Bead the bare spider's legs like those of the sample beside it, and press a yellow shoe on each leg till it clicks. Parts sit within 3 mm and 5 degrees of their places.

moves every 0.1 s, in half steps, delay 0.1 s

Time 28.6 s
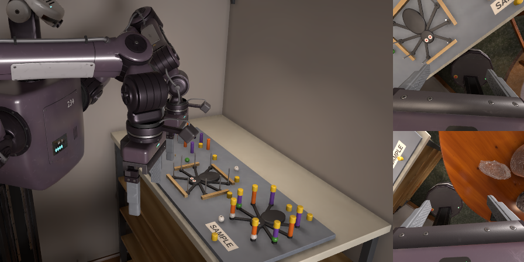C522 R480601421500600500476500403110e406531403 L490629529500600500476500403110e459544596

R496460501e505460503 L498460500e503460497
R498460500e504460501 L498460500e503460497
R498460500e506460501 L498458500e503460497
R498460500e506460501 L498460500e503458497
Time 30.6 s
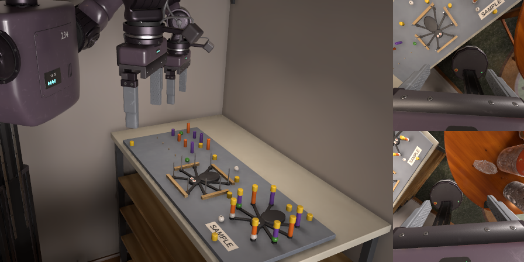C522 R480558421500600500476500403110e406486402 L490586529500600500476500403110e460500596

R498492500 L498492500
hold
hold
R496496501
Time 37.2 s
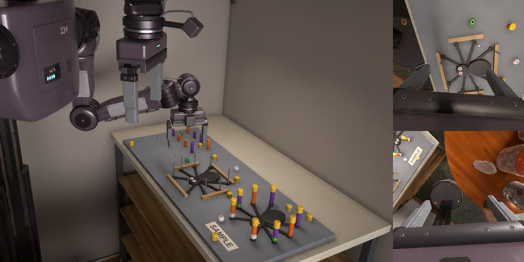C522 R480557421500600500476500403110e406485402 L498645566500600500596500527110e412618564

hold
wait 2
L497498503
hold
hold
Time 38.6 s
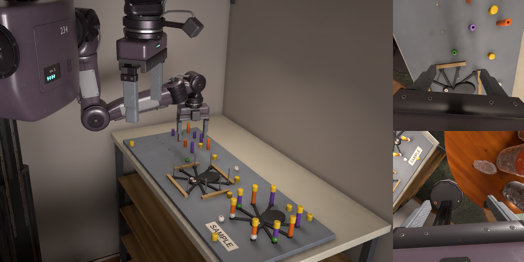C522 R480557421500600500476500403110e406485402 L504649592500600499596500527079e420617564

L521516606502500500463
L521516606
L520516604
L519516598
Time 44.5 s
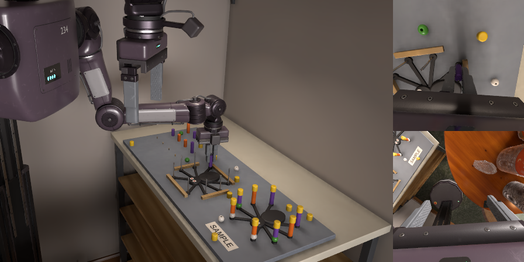C522 R480557421500600500476500403110e406485402 L521668580500600500596500527012e433615561

hold
hold
L498498500500500500522
hold
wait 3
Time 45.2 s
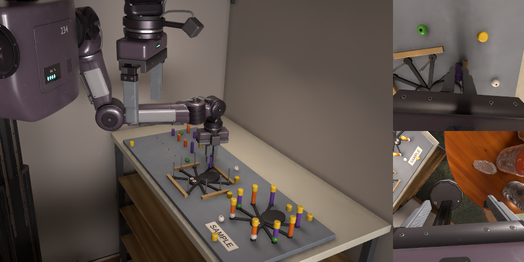C522 R480557421500600500476500403110e406485402 L521668580500600500596500527022e433615561

hold
hold
hold
L495486505
L493464514
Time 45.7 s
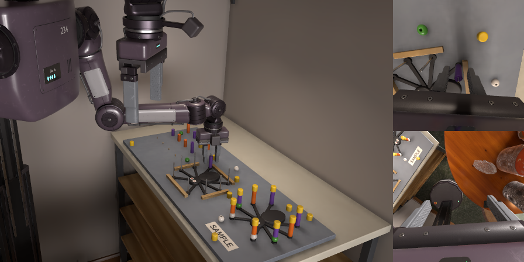C522 R480557421500600500476500403110e406485402 L521667580500600500596500527034e433615561

L488458536
L479472567
L472486589
L470492598
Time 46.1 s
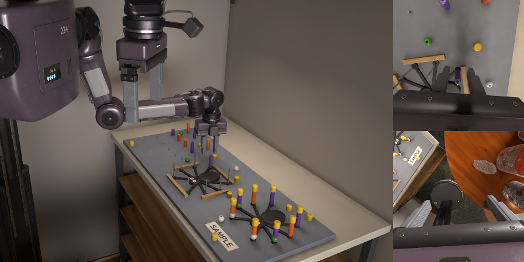C522 R480557421500600500476500403110e406485402 L519661588500600500596500527034e432615564

L470494600
L470494600
L470494600
L470494598
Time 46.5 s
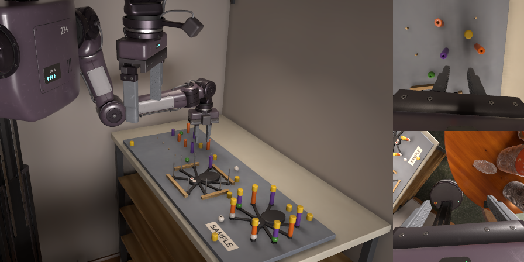C522 R480557422500600500476500403110e406485402 L512660610500600500596500527034e433614568

L470494598
L470494600
L470494600
L470494600
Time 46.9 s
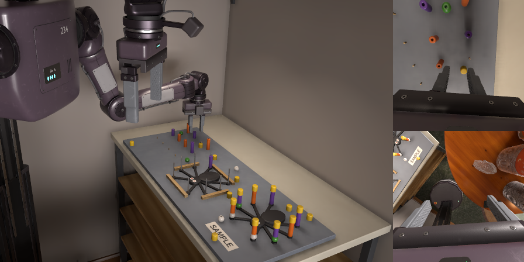C522 R480557422500600500476500403110e406485402 L505659634500600500596500527034e437611578

L471494593
L473494585
L477500569
L484510545
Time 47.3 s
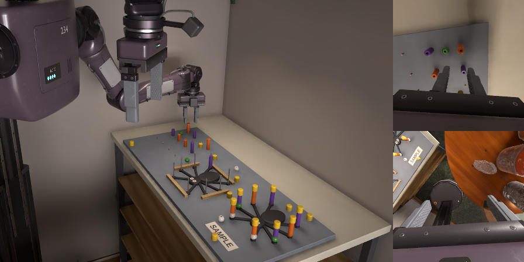C522 R480557422500600500476500403110e406485402 L500658654500600499596500527034e441606587

L491514523
L496506507
hold
hold
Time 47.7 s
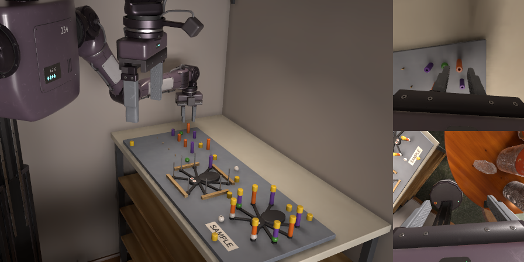C522 R480557422500600500476500403110e406486402 L498661659500600500596500527034e442604589

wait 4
L497498497
hold
hold
hold
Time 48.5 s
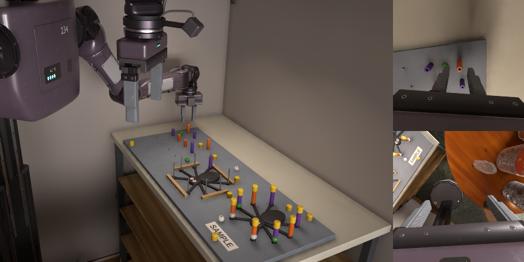C522 R480557422500600500476500403110e406486402 L498661659500600500596500527034e441605589

L500524500
L502546500
L500540500
L498518500
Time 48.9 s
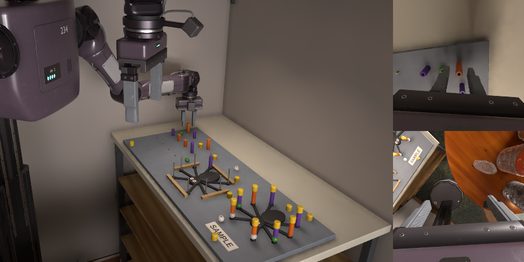C522 R480557422500600500476500403110e406486402 L499667659500600500596500527034e442604589

L498506499
hold
hold
hold
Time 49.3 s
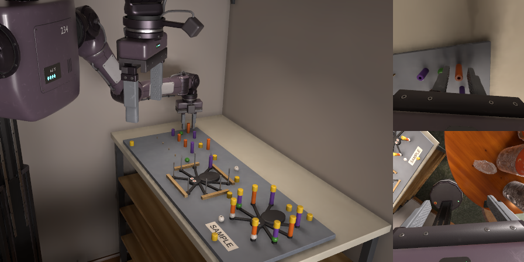C522 R480557422500600500476500403110e406486402 L499669659500600500596500527034e443604589

L498498500500500500466
hold
L500496498
hold
hold
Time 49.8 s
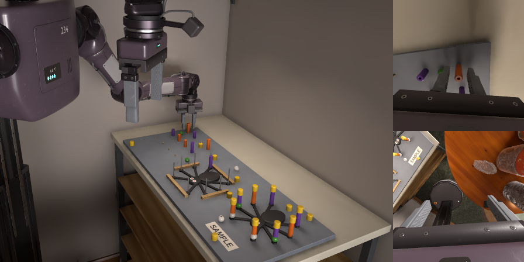C522 R480557422500600500476500403110e406485402 L499669659500600500596500527027e443604589

hold
L496494499
L498470499
L499448496
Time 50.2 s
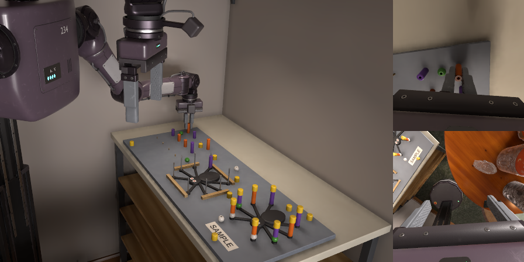C522 R480557422500600500476500403110e406486402 L499669659500600500596500527012e443604589

L499446480
L500458457
L504472429
L506480410
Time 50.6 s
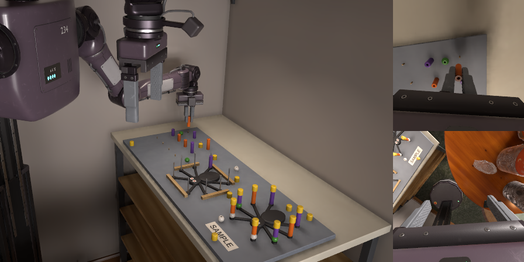C522 R480557422500600500476500403110e406485402 L499658653500600500596500527012e439608584

L507486400
L507486400e472524449
L508486402
L506486402
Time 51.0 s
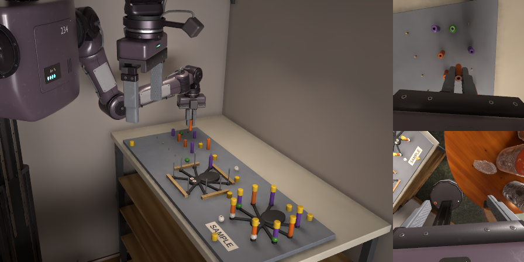C522 R480557422500600500476500403110e406485402 L501655634500600500596500527012e433613575

L507486400
L507486400
L508486402
L508486402
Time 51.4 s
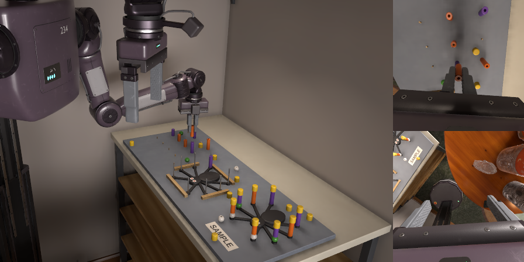C522 R480557422500600500476500403110e406485402 L503652613500600500596500527012e427616568

L508486402
L508486404
L506488412
L505490425
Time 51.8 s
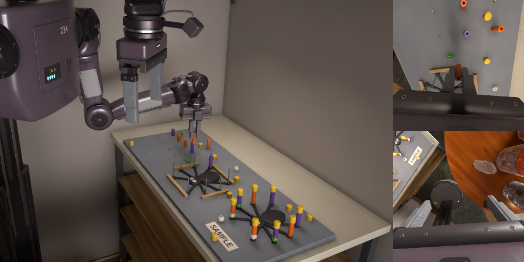C522 R480557421500600500476500403110e406485402 L505649591500600500596500527012e422617565

L502502448
L501514471
L499512488
L499506496
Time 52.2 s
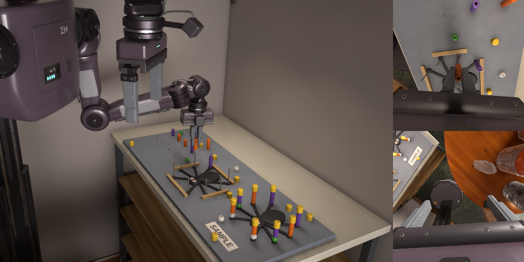C522 R480557421500600500476500403110e406485402 L506650579500600500596500527012e420617564

hold
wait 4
L499498502
hold
hold
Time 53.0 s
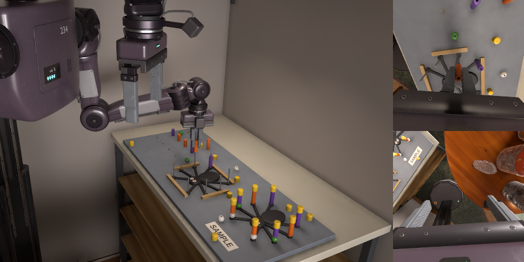C522 R480557421500600500476500403110e406485402 L506651578500600500596500527012e420617563

hold
L497504503
L497510505
L496512507
L496512507
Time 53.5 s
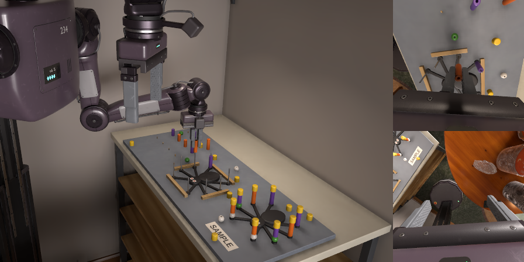C522 R480557421500600500476500403110e406485402 L506652579500600500596500527012e420617563

L497514503
L498522499
L500542498
L500558500
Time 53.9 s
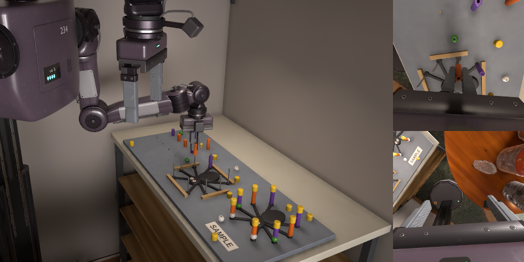C522 R480557421500600500476500403110e406485402 L506657580500600500596500527012e419618562

L498552500
L498536500
L498518500
hold
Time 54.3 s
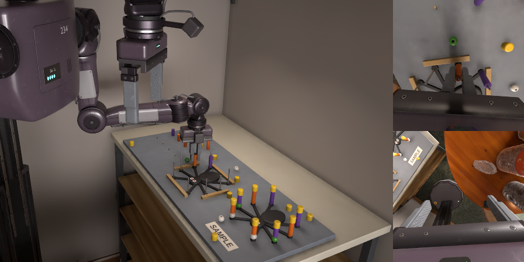C522 R480557421500600500476500403110e406485402 L506667580500600500596500527012e419618560

hold
L498498499500500500522
hold
hold
L498498500
